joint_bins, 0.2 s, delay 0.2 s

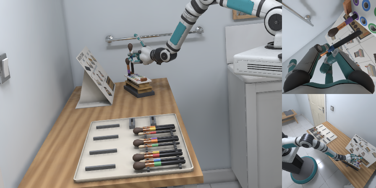R joints -2 63 79 -5 -48 -87, 926 39 204, 99 9 -7, -9 100 0, 17, tips 0 -10 149, -20 7 93, 10 17 150, -11 16 150, -110 -36 130. Torso joints 722. Base. Camera -679 1520 571, 70 -66 -26, -70 -71 -10

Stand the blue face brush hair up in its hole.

128 133 120 128 131 128 3 128 128 128 128 128 128 128 128 128 128 128 128 128 128 128 128 128 128 128
